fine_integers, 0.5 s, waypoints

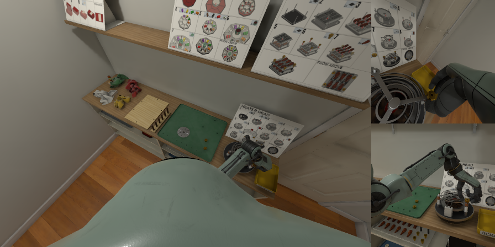R 286 -469 1011, 1 0 -100, -33 -94 0, 31, tips 20 31 149, 31 81 150, 8 81 149, -13 48 79. Base. Camera 101 -7 1807, 56 -5 -83, -10 -100 0
28550,-46915,101062,30971,-5211,97,3076,1968,3108,14878,3051,8108,14955,822,8079,14942,-1325,4846,7924,0,0,0

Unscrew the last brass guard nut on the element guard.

28627,-46988,101098,27510,-15144,-5,3031,1963,3166,14877,3050,8070,14952,821,8085,14938,-1329,4906,7945,19,3,5
